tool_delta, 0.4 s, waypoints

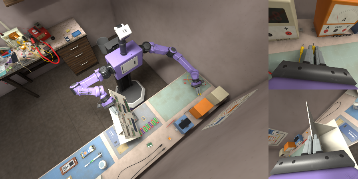R -185 973 272, 55 58 -60, -82 50 -27, 7. L 621 1310 572, 24 61 -75, -95 0 -30, 10. Base. Camera 1363, -5 90 43, 100 5 0

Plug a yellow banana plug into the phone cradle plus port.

R500500499500500500493 L465608384505500495490 B500500500
